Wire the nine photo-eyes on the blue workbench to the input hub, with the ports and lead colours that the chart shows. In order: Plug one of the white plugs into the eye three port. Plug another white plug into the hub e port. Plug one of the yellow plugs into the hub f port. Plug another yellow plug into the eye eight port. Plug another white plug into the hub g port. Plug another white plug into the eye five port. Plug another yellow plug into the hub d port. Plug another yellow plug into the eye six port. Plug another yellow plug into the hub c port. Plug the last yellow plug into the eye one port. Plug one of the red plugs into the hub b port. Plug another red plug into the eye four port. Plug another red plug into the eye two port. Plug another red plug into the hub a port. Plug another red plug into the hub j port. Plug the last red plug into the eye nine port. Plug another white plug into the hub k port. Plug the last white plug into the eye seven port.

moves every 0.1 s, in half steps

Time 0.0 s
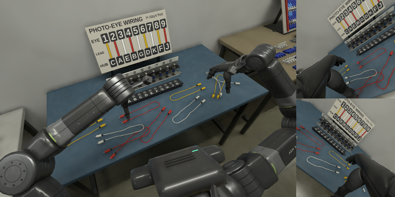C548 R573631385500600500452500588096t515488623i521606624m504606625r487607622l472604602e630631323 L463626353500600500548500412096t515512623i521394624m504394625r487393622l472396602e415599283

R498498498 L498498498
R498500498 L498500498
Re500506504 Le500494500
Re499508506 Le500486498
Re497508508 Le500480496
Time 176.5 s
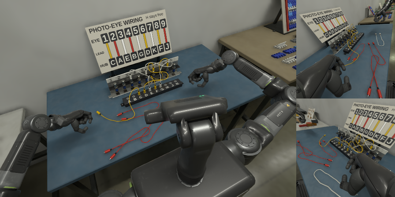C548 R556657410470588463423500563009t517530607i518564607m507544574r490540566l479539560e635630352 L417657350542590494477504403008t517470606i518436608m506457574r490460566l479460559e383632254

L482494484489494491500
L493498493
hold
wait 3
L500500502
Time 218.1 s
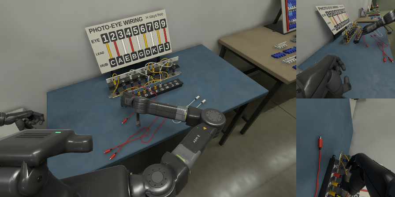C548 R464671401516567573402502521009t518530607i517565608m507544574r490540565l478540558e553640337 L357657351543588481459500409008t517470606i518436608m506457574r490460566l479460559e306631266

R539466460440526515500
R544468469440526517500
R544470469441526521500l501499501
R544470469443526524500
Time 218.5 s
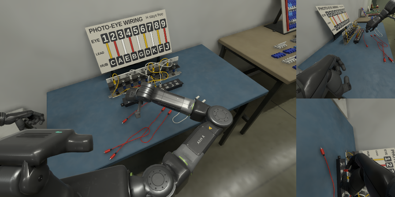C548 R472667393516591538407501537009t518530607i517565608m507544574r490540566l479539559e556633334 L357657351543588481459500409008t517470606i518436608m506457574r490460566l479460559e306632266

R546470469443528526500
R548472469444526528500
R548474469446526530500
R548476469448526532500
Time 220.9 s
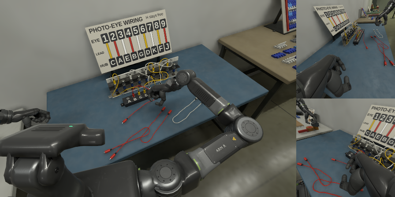C548 R499657382468588466428500569009t518530607i517565608m507544574r490540566l479539559e577632321 L366657356543588481460500408008t517470606i518436608m506457574r490460566l479460559e314632270

B510463502
B506478501
hold
hold
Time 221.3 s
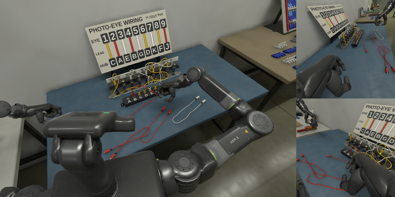C548 R507657386467588466428500569009t518530607i517565608m507544574r490540566l479539559e586632326 L375657360543588481460500408008t517470606i518436608m506457574r490460566l479460559e323632274

hold
hold
hold
hold
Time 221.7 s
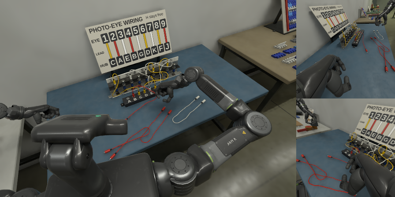C548 R506657386467588466428500569009t518530607i517565608m507544574r490540566l479539559e586632326 L374657359543588481460500408008t517470606i518436608m506457574r490460566l479460559e323632273

hold
hold
R494498497t500499500
R484506498t500497500i500502500
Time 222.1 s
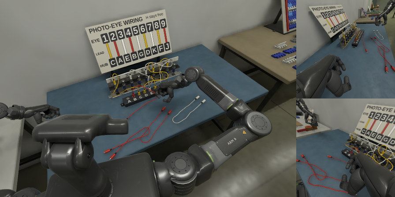C548 R506657386467588466428500569010t518530607i517565608m507544574r490540566l479539559e586632326 L374657359543588481460500408008t517470606i518436608m506457574r490460566l479460559e323632274

R466516498
R436532497500498500500
R406544495
R388552495500498500500
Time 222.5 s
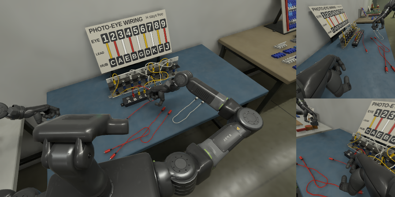C548 R492664385468588466427500568013t518527607i517567608m507544574r490540566l479539559e582635332 L374657359543588481460500408008t517470606i518436608m506457574r490460566l479460559e323632274

R382556494
R380556494500498500500e444522564
R384558493e436520563
R390556493502498500500
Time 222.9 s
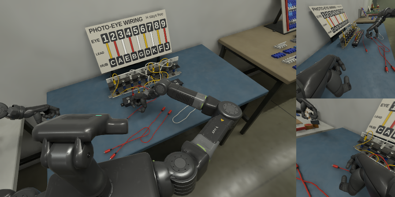C548 R469676385469588465426501567013t518527607i517567608m507544574r490540566l479539559e571639345 L374657359543588481460500408008t517470606i518436608m506457574r490460566l479460559e323632274

R404560495
R432560496
R462558498
R486546498
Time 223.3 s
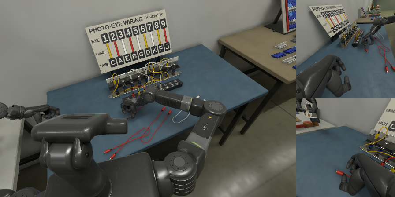C548 R456688384469588465426501567013t518527607i517567608m507544574r490540566l479539559e561645352 L373657359543588481460500408008t517470606i518436608m506457574r490460566l479460559e323631274

R498530498
R504514500
hold
hold
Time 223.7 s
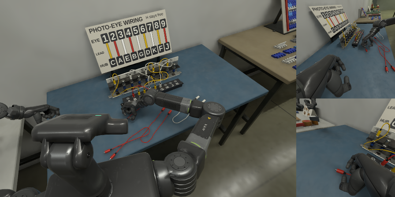C548 R456691384469588465426500567013t518527607i517567608m507544574r490540566l479539559e561647352 L374657359543588481460500408008t517470606i518436608m506457574r490460566l479460559e323631273

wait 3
R502496496
hold
R502496498
hold
hold
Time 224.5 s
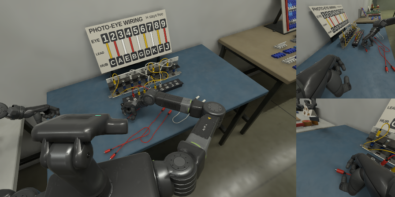C548 R456690384469588465426500567013t518527607i517567608m507544574r490540566l479539559e561647352 L374657359543588481460500408008t517470606i518436608m506457574r490460566l479460559e323631274

R496504496500498500500
R489510493500496500500
R481518490500496500500
R477524489500496500500
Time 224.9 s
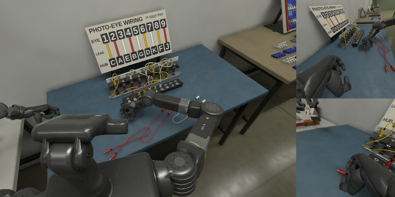C548 R454692383470588465424500566013t518527607i517567608m507544574r490540566l479539559e559648352 L374657359543588481460500408008t517470606i518436608m506457574r490460566l479460559e323631274

R483528492
R493526495
R498518498e498504502
R502512498e500500502
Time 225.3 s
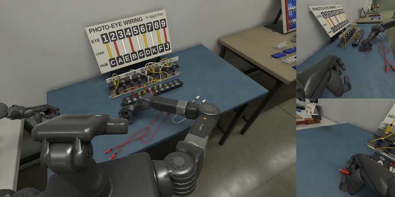C548 R451698382470588464424500565013t518527607i517567608m507544574r490540566l479539559e557651353 L374657359543588481460500408008t517470606i518436608m506457574r490460566l479460559e323632274

hold
R502500498
R502500498
Rt499500500
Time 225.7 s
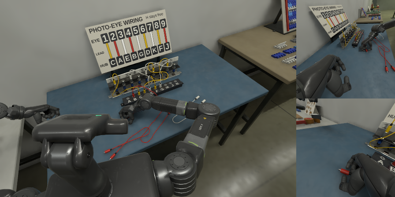C548 R452698382470588464424500565013t518527607i518567608m507544574r490540566l479539559e557651353 L374657359543588481460500408008t517470606i518436608m506457574r490460566l479460559e323632274

hold
Rt499505500i500495500
Rt500505500
Ri501495500
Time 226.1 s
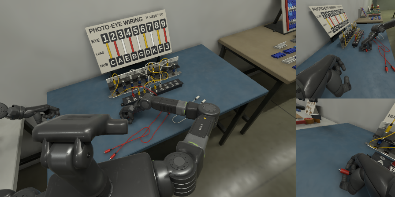C548 R452698382470588464424500565007t518531606i518563608m507544574r490540566l479539559e557651353 L374657359543588481460500408008t517470606i518436608m506457574r490460566l479460559e323632274

Ri501495500
Ri501495500
Rt499502500i500495500
Rt500499500i500499500
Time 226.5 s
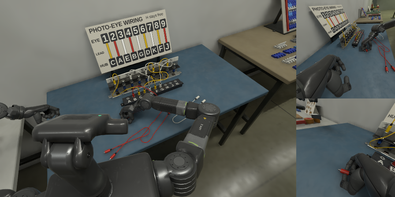C548 R452698382470588464424500565004t518532607i519558608m507544574r490540566l479539559e557651353 L374657359543588481460500408008t517470606i518436608m506457574r490460566l479460559e323632274

Rt500508496i501492496m500500498r500500499l500500499
Rt501516492i503485491m500500497r500500497l500500497
Rt502521488i504481487m500500497
Rt502516492i503485491m500500497r500500497l501500497
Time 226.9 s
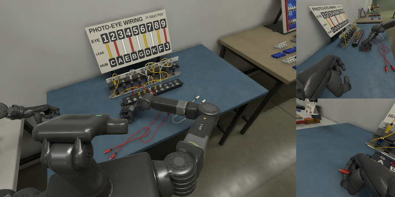C548 R452699382470588464424500565001t518534606i519557607m507544571r491540563l479539557e557651353 L374657359543588481460500408008t517470606i518436608m506457574r490460566l479460559e323632274

Rt501511495i502489494m500500497r500500497l501501497
Rt501509496i502491496m500500497
Rt501510495i502490495m500500497r500500497l500500498
Rt501509496m500500497r500500497l500500498
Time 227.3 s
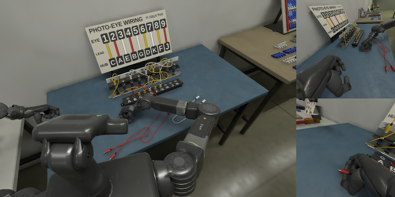C548 R452699382470588464424500565002t518534606i521557608m507544568r491540560l479540554e557651353 L374657359543588481460500408008t517470606i518436608m506457574r490460566l479460559e323632274

R502496498t501511494i500489493m500500497l500500498
R502490498t502513493i501487492m500500497r499501498l500501498
R502482498i502488493m500500497
R500468498t501509495i502491495r500501498l500501499
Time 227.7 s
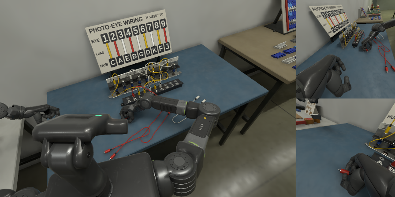C548 R452697382470588464424501565001t518534606i518557608m507544564r490540558l479540552e557650353 L374657359543588481460500408008t517470606i518436608m506457574r490460566l479460559e323632274

R500456498m500501498r500501499l500501499
R500452498
R502458498r499502499
R502468500
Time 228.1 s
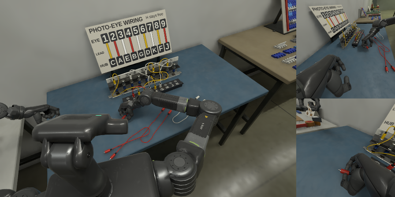C548 R452688382470588464424500565002t518534606i519557608m507545562r490542556l478541551e558647354 L373657359543588481460500408008t517470606i518436608m506457574r490460566l479460559e323632274

hold
hold
hold
R505490509508496499500
R510480521518492498500
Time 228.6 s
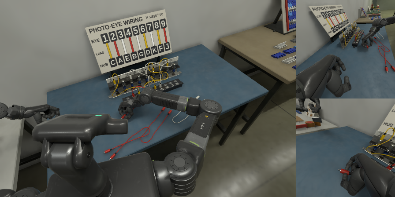C548 R452687383471589465423500564002t518534606i519557608m507545562r490542556l478541551e558646354 L374657359543588481460500408008t517470606i518436608m506457574r490460566l479460559e323632274

R517462542533486496500
R525452559545480491500
R530444574555476490500e504464504
R532442576560474489500
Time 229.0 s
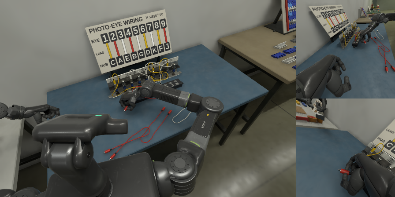C548 R456679395478597488416487552002t518534606i519557608m507545562r490542556l478541551e558641355 L374657359543588481460500408008t517470606i518436608m506457574r490460566l479460559e323632274

R534444576560474489500t501510495i502490495
R534446576560474489500t501509495
R533450578559474491500t501510495
R533452578559474491500t502512494i501488493
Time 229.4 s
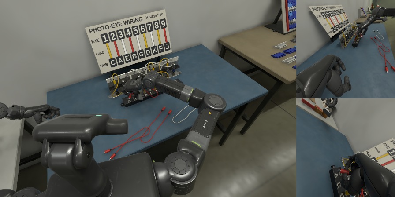C548 R463669412485596525407478529002t517534606i520557608m507545562r490542556l478541551e559637355 L374657359543588481460500408008t517470606i518436608m506457574r490460566l479460559e323632274

R533454580560474489500t502514492i501486491
R535460579560474489500t502516491i502484490
R533462578560474489500t502512493i502488493r500501499l500501500
R535466579562474489500t502510495i502490495e500508498
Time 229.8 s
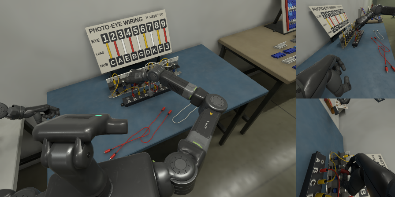C548 R469660429484580558402479502002t517534606i519556608m507545562r490543556l478542551e560638354 L374657359543588481460500408008t517470606i518436608m506457574r490460566l479460559e323632274

R531470580559476491500t502509495i502491495e494512501
R527480582555476490500t501510495i501490495 L502498498
R513500580547480491500t501509495
R499516578539484492500i500491495
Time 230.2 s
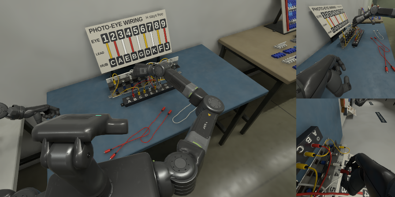C548 R474656446477556580403489480002t518534606i519557608m507545562r490543555l478542551e556642356 L374657359543588481460500408008t517470606i518436608m506457574r490460566l479460559e323631273

R490530569527488495500t501510495i502490494
R488532555519492496500t501512494i502488493
R490524535t501511494i502489493
R494514517i500489494
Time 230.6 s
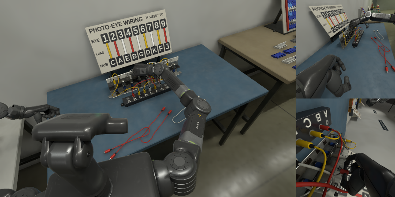C548 R471662459474545585404494473002t517534606i524556608m507545562r490543555l478542551e546649360 L374657359543588481460500408008t517470606i518436608m506457574r490460566l479460559e323631273

R499502506502500500500t501510495i497490495
R502500500
hold
hold
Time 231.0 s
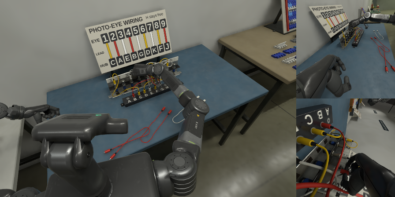C548 R471662460474544586404495473002t517534607i520557608m507545562r490543555l478542551e545649360 L374657359543588481460500408008t517470606i518436608m506457574r490460566l479460559e323631273

R502506498506500505500
R502512496509500509500
R504516496507500509500
R504510498
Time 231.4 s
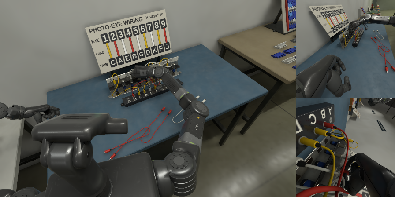C548 R471664459472540587404492473002t517534607i520557608m507545562r490543555l478542551e545653359 L374657359543588481460500408008t517470606i518436608m506457574r490460566l479460559e323631273

R502508500500500504500
R500508500499500506500
R502510500499500506500
R502512498499500506500t502513494i501487493
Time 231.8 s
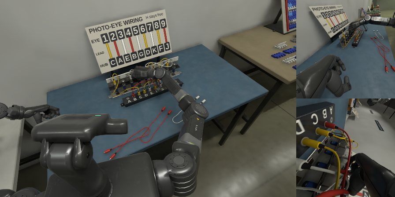C548 R471665460471539587404488473002t516534606i520557608m507545562r490543555l478542551e545655358 L374657359543588481460500408008t517470606i518436608m506457574r490460566l479460559e323631273

Rt503515492i502486491
Rt503517491i502484490
R502506500t504519489i504482488
Rt505520488i505481487
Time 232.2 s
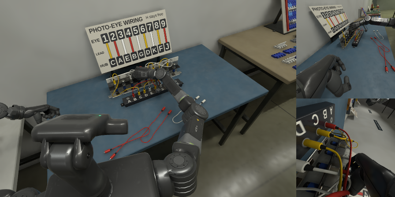C548 R471666460470539587405487473002t515534606i519556608m507545562r490543555l478542551e544656358 L374657359543588481460500408008t517470606i518436608m506457574r490460566l479460559e323631274

Rt505521487i504480486
R502504498500500498500
R500498498500500496500
R500496500501500494500
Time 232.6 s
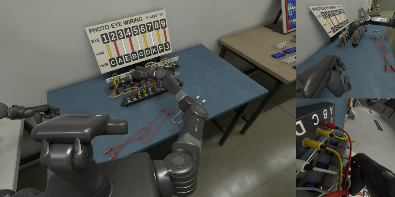C548 R471666460470539587404488473002t516534606i519556608m507545562r490543555l478542551e545656358 L374657359543588481460500408008t517470606i518436608m506457574r490460566l479460559e323632274

R498496504
R496498502t504520488i504482487
R496498498t503515492i503485491
R499498494i502486492e506494501
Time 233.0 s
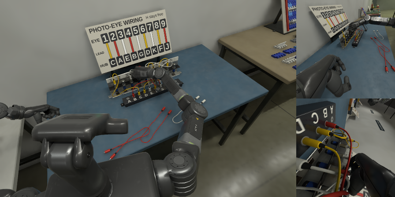C548 R471666460471539587404490473002t516534606i519556608m507545562r490543555l478542551e544655359 L374657359543588481460500408008t517470606i518436608m506457574r490460566l479460559e323631273

R501498492t504517491i504484490
R503498490t504519489i504483488
R507500491t504518489i503483489
R509498495t505519489
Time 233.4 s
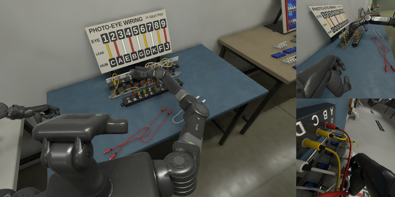C548 R471666459471539587404490473002t515534607i519556608m507545562r490543555l478542551e546654358 L374657359543588481460500408008t517470606i518436608m506457574r490460566l479460559e323632273

R508498499t505521487i504481487
R506498501t505522486i505480486
R504500504
R503500506
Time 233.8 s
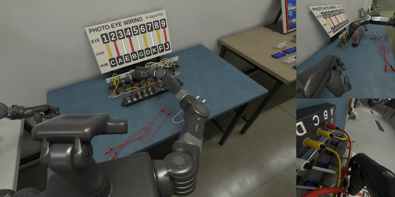C548 R472666459471539587404489473002t516534607i518556608m507545562r490543555l478542551e546654358 L373657359543588481460500408008t517470606i518436608m506457574r490460566l479460559e323632273

R499500506
hold
R500502498500500502500
R500504496500500504500
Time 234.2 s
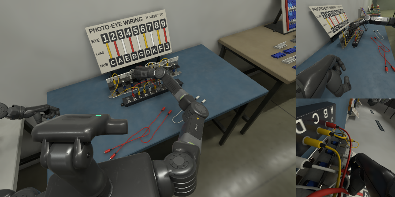C548 R472666460471539587404489473001t516534606i518556608m507545562r490543555l478542551e545655359 L374657359543588481460500408008t517470606i518436608m506457574r490460566l479460559e323632274

R500508496500500504500
R500508498500500504500
hold
hold
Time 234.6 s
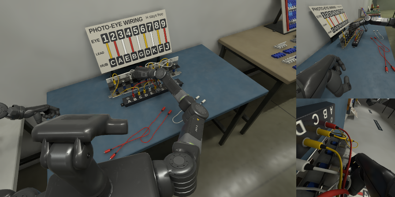C548 R472666460470539587405487473001t516534606i518556608m507545562r490543555l478542551e545656358 L374657359543588481460500408008t517470606i518436608m506457574r490460566l479460559e323632274

R500510498498500502500
hold
R500506498500500498500
R500498498501500494500
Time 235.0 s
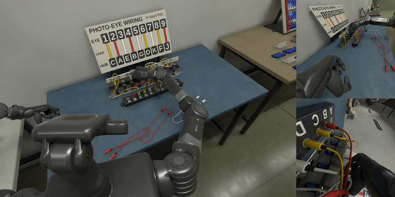C548 R472666460470539587405486473001t515534606i518556608m507545562r490543555l478542551e545656358 L374657359543588481460500408008t517470606i518436608m506457574r490460566l479460559e323632274

R500490498501500492500
R500486498503500492500
R500480498t504520488i504481487
R500476496t503517491i504484490
